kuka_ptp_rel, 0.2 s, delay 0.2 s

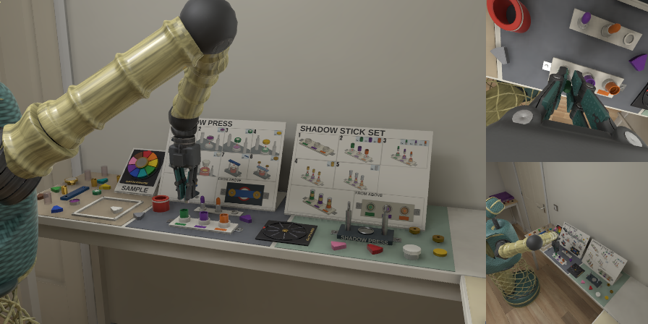R joints 135 37 39 125 -68 -56 39, 595 -156 99, 0 1 -100, 44 -90 -1, 11. Torso joints 575. Base. Camera -273 -1293 584, 67 69 -27, 71 -70 -1

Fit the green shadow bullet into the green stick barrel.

PTP_REL {A1 -0.21, A2 -0.01, A3 -0.09, A4 0.30, A5 -0.79, A6 0.26, A7 0.68}
GRIP(8.7)
SET_torso({t1 1.7})
